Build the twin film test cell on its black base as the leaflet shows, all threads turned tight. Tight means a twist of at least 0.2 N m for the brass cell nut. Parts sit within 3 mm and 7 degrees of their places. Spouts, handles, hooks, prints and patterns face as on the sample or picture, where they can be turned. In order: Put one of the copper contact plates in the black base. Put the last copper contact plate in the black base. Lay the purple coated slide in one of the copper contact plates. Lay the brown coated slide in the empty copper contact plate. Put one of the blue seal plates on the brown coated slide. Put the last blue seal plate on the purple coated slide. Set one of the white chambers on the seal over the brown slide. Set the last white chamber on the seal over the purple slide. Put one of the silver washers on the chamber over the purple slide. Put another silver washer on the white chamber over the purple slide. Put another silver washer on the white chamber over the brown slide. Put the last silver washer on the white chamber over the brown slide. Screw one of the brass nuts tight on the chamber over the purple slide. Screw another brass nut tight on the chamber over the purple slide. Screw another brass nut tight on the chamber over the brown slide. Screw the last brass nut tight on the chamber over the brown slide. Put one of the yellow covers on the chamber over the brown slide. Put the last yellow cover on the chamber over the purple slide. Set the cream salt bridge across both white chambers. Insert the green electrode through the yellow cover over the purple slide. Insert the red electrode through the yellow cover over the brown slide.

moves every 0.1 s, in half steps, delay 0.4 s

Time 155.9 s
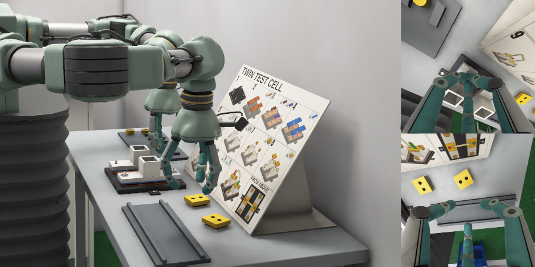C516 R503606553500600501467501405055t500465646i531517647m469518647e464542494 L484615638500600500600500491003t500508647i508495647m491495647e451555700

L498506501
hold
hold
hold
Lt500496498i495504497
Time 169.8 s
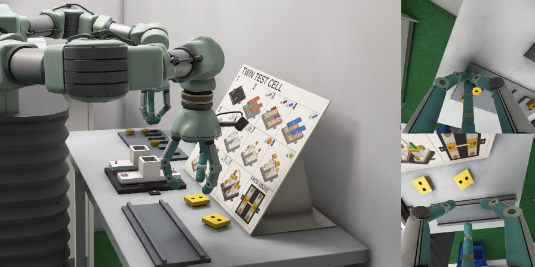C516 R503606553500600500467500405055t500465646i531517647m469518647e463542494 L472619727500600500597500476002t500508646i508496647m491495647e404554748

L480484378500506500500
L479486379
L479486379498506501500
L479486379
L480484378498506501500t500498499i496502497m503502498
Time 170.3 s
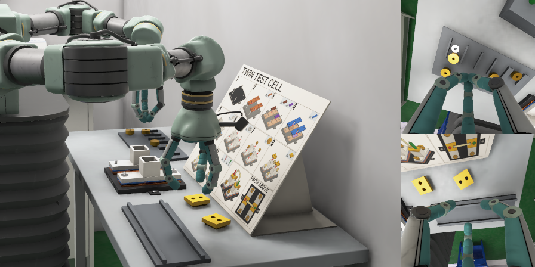C516 R503606553500600500467500405055t500465646i531517647m469518647e463542494 L468613702501600500596500471000t500508646i506497647m493496646e410551745

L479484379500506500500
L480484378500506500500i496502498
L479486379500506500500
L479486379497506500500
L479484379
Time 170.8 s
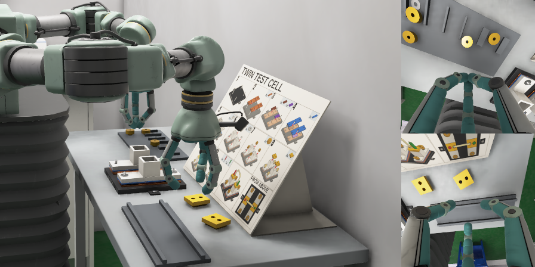C516 R503606553500600500467500405055t500465646i531517647m469518647e464542494 L463610671500600500594500467000t500508646i507496646m493496646e429551732

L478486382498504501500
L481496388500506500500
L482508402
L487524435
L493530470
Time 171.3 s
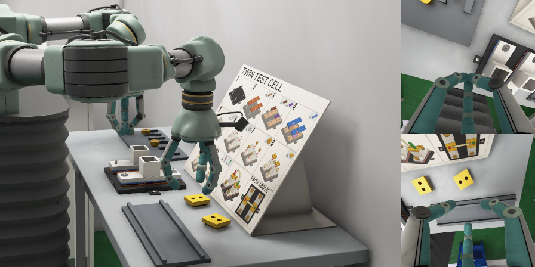C516 R503607553500600500467500405055t500465646i531517647m469518647e464542494 L459607645500600500593500463000t500508646i507496647m493496646e443551716

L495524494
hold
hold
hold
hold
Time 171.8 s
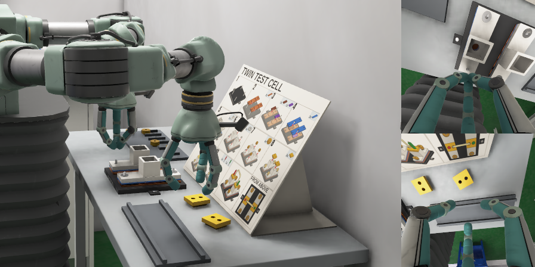C516 R503607553500600501467501405055t500465646i531517647m469518647e464542495 L457611628500600501592500461000t500508646i507496647m493496646e452553698

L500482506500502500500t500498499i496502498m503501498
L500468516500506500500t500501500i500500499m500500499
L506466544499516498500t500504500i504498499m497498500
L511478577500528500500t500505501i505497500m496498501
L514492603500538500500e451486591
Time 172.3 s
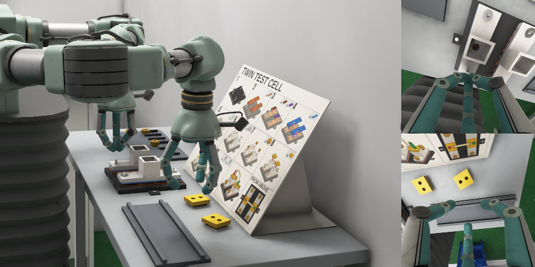C516 R503606553500600501467501405055t500465646i531517647m469518647e464542495 L456612628500600500592500461000t500508646i507496647m493496646e452555698

L515502616500542500500
L517508619500544500500t500501500m499499500
L517510619500544500500
L517508619500544500500
L517508619500544500500
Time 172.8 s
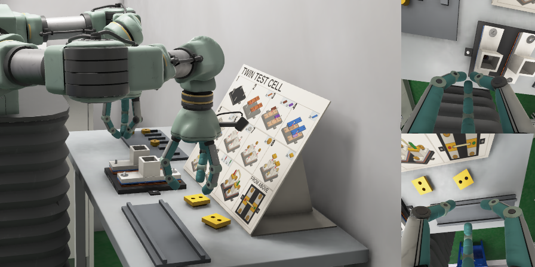C516 R503606553500600501467501405055t500465646i531517647m469518647e464542495 L459607643500600500583500444009t500512647i511494646m489494647e447549709

L517510619500546500500
L517510619500546500500
L517510619500544500500
L517508619502544499500
L517508619502544499500
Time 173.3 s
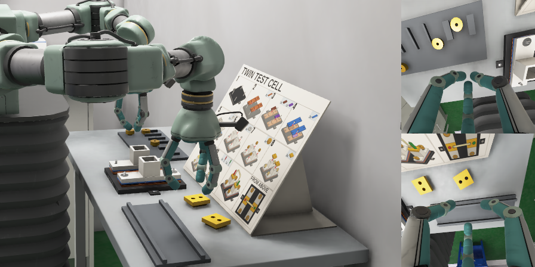C516 R503606553500600501467501405055t500465646i531517647m469518647e463542494 L464610671500600499558500419010t500513647i511494647m489493646e430546730

L518510616500544500500
L516510612500542500500
L516508605502540499500
L512504582502532499500
L508502556502522499500
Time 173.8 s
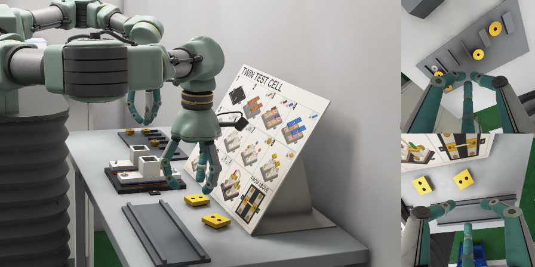C516 R503606553500600501467501405055t500465646i531517647m469518647e463542494 L469613701499600499523499403010t500513647i511494647m489493646e413544743

L503500529500512500500
hold
hold
hold
L496512498502500499500
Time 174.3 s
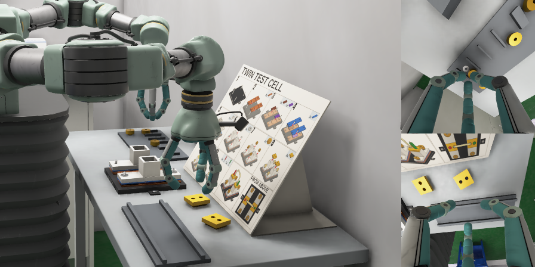C516 R503606553500600500467500405055t500465646i531517647m469518647e463542494 L472615718500600499501499400010t500513647i511493647m489493646e408544745

L494528500502498499500
L494542500502498499500
L496544501
L497538500
L497528500
hold
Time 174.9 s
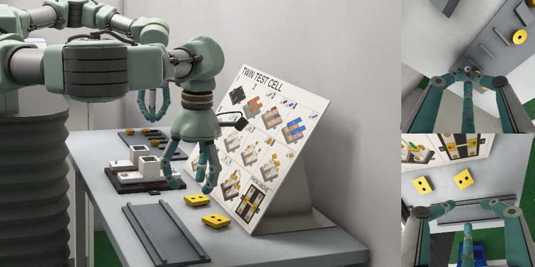C516 R503606553500600501467501405055t500465646i531517647m469518647e463542494 L472617719500600500500500400010t500513647i511494647m489493646e408545746

hold
L497502500
Lm497499502
Lm497498502
hold
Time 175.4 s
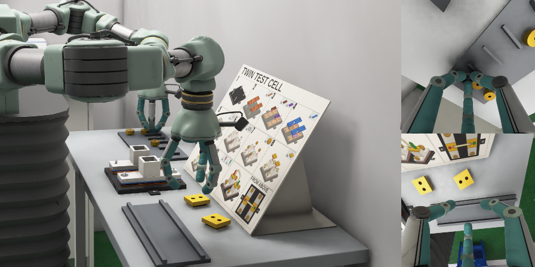C516 R503606553500600500467500405055t500465646i531517647m469518647e463542494 L472625719500600500501500400009t500513647i511494647m490494645e409549746

L497504503m496498502
L497506503m496497503
L497508503m495497503
L498506501
L497498500m495495503
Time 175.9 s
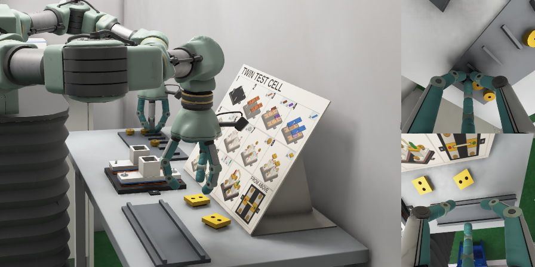C516 R503606553500600501467501405055t500465646i531517647m469518647e463542494 L472625718500600500501500400009t500513647i511494647m491495645e409549746

Lt500502501m495494503
Lm494494503
Lm494494503
Lt500503501m494493503
hold
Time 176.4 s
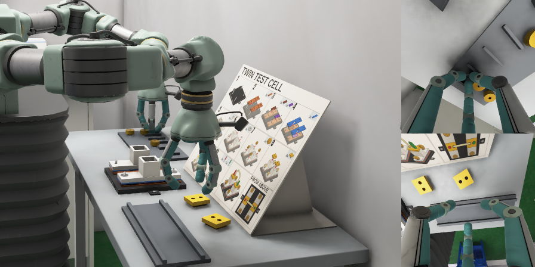C516 R503606553500600501467501405055t500465646i531517647m469518647e464542494 L472626718500600500501500400008t500512646i511494647m490496646e409550746

L497498503m493493504
L498498504t500504501m493492504
L497500505
Lm493491504
Lt500504502
Lt500498501i496502500m501497502
Lt500497501m503499501
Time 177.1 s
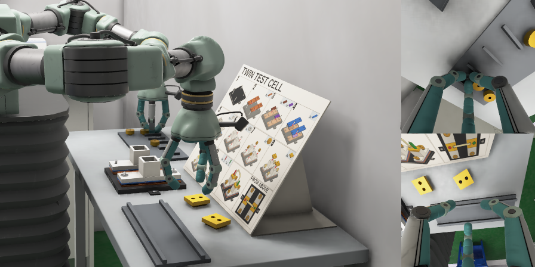C516 R503606553500600501467501405055t500465646i531517647m469518647e463542494 L472625718500600500500500400008t500512646i511494647m490495646e409550746

Lt500495500i496502500m504500501
Lt500494500i495503500m505501501
L498500501t500494500i500500499m504501501
Lt500498499i496502498m502500499
Lt500496496i493504495m504502496
Lt500493496i491505496m507504496
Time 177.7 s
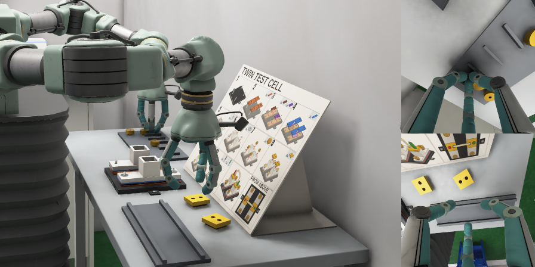C516 R503606553500600501467501405055t500465646i531517647m469518647e463542494 L472625719500600500501500400003t500510647i509495647m492497646e408550746

hold
hold
L497498500
hold
hold
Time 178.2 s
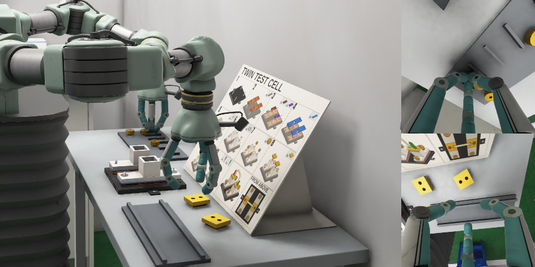C516 R503606553500600500467500405055t500465646i531517647m469518647e464542494 L472625719500600500501500400000t500508647i507496646m494497646e408550746

hold
L497498500
hold
hold
hold
Lt500494497m507503496
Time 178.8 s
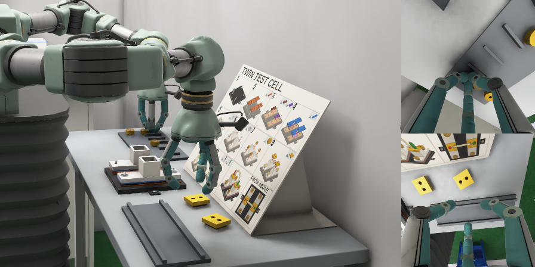C516 R503606553500600500467500405055t500465646i531517647m469518647e464542494 L472625719500600500500500400000t500508647i507496647m494497647e408549746

Lt500496497i494503497m505502497
Lt500500498i499501498m501500498
Lt500505499i504498499m496497499
Lt500506500i505497500m494496500
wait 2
L498492501t500501500m496496502
L498482501m496496502
L498466501m496496502
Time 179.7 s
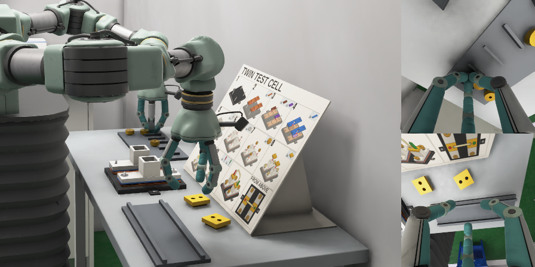C516 R503606553500600500467500405055t500465646i531517647m469518647e463542494 L472625719500600500501500400004t500511646i509495646m492496645e408549746

L497454500m498499501
L497450500m500501500
L497456500t500499500
L497470500m501501499
L497484500
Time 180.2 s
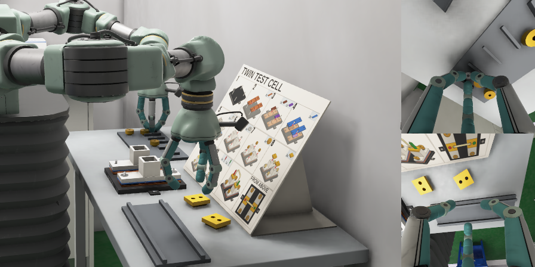C516 R503606553500600500467500405055t500465646i531517647m469518647e463542494 L472623719500600500501500400012t500514646i512494647m488492647e408548746

hold
hold
hold
L498512501499490498500
L497528500499480498500
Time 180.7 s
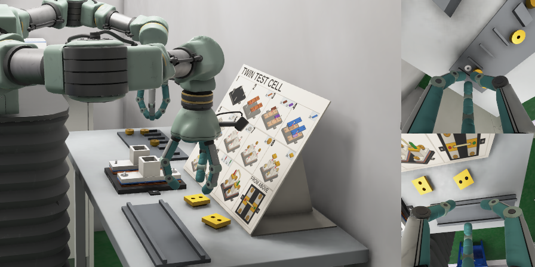C516 R503606553500600501467501405055t500465646i531517647m469518647e463542494 L472615719500600500501500400011t500513646i512494647m488493646e407544746

L496542501500480500500
L496546501500486500500
L497538500500492500500
L497528500
L498514501
hold
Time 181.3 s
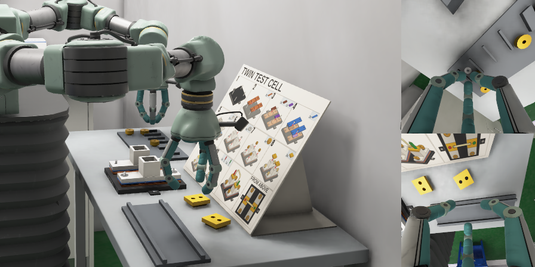C516 R503606553500600500467500405055t500465646i531517647m469518647e463542494 L472619719500600500509500400010t500513646i512494647m488493646e407547746

Lm499498501
Lm499498502
Lm499497502
L497498500
L497500500
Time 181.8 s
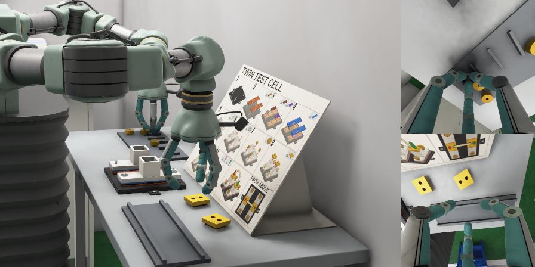C516 R503606553500600501467501405055t500465646i531517647m469518647e463542494 L472625719500600500513500401009t500513646i512494647m489495645e408550746

L497504500m499496502
L497506500
L497508503t500501501
L498498501m498495502
Lt500502501m497494502
hold
Lt500503501m497494502
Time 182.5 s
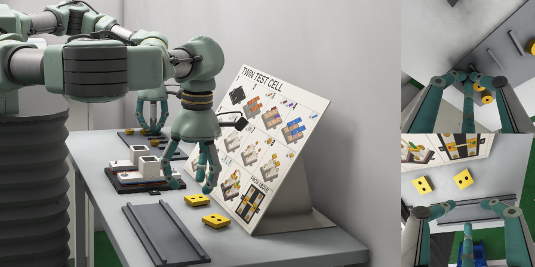C516 R503606553500600501467501405055t500465646i531517647m469518647e463542494 L472626719500600500513500401008t500512646i512494647m490495646e408550746

hold
Lm496494502
L496498501t500504501m496493502
hold
L494498502
L496498501500502500500t500505502m495493502
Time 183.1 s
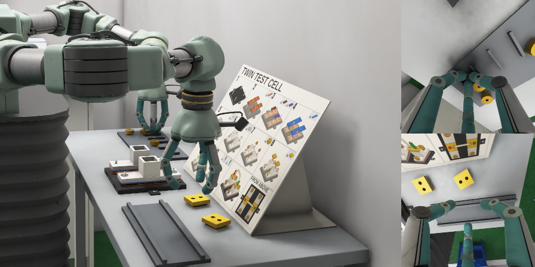C516 R503606553500600500467500405055t500465646i531517647m469518647e463542494 L472626719500600500513500401008t500512646i511494647m490495646e408550746

hold
Lt500505502m495492502
Lt500506502
Lt500498501i496502500m502499501
Lt500497501m502500501
Li496502500m503501501
Lt500495500i495503500m504502500
Lt500495500i495503500m504502500
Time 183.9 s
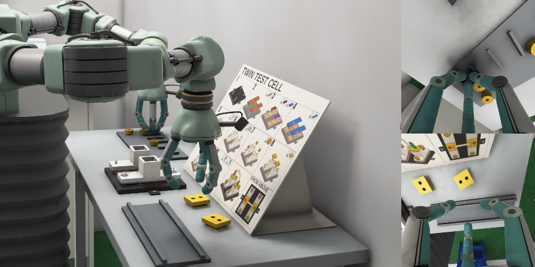C516 R503606553500600500467500405055t500465646i531517647m469518647e463542494 L471626719500600500512500401009t500512646i511494647m489494646e408550746

Lt500499499i498501499m502501499
Lt500496497i494503496m506503496
hold
hold
hold
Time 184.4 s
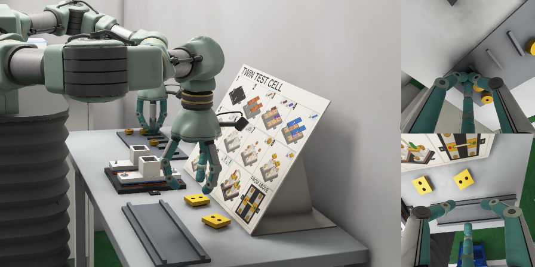C516 R503606553500600500467500405055t500465646i531517647m469518647e463542494 L471625719500600500512500401002t500508648i507496648m491495647e408550746

L497492500
L497480500
L497462497
L496448485500498500500
L490448454500494500500
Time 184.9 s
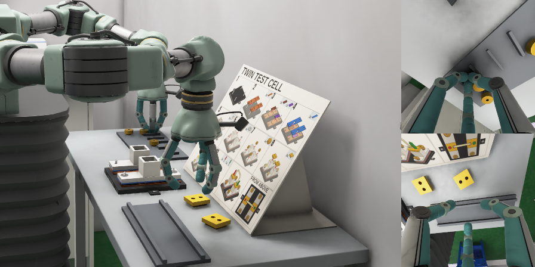C516 R503606553500600500467500405055t500465646i531517647m469518647e463542494 L471626719500600500512500401003t500509647i508496647m491495647e408550746

L484456419500488500500
L482468392500486500500
L480476381500484500500
L479482376500484500500
L476484376498484501500
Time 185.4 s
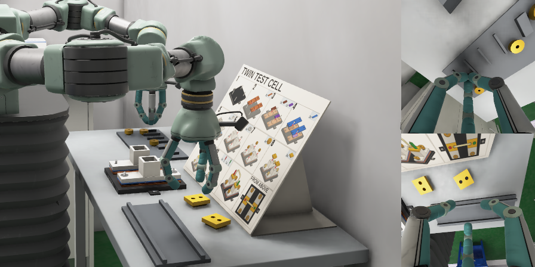C516 R503606553500600500467500405055t500465646i531517647m469518647e463542494 L470616712500600500516500401003t500509647i508496647m491495647e409545745

L476484376498484501500
L477484378498484501500
L477484378499484498500
L477484378499482498500
L477484378500482500500
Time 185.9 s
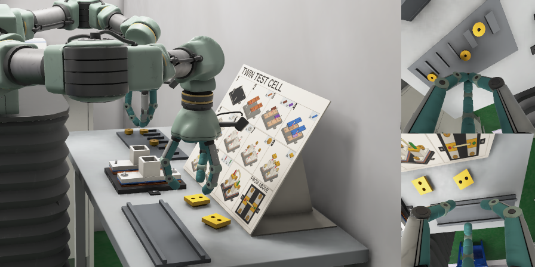C516 R503606553500600500467500405055t500465646i531517647m469518647e463542494 L466612686500600500527500404003t500509647i508496647m491495647e418544740

L477482378498484501500
L477482378498484501500
L476484379499484498500
L478494385499484498500
L480508399500486500500
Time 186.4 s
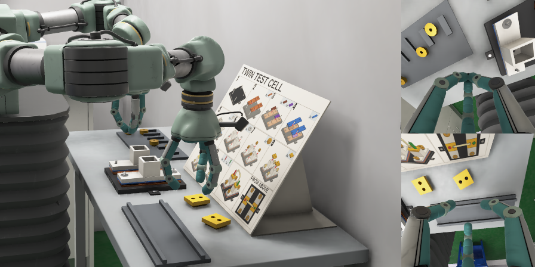C516 R503606553500600500467500405055t500465646i531517647m469518647e463542494 L461609657500600501540501408003t500509647i508496647m491495647e435544725

L486522434
L491530468498496501500
L496524493
hold
hold
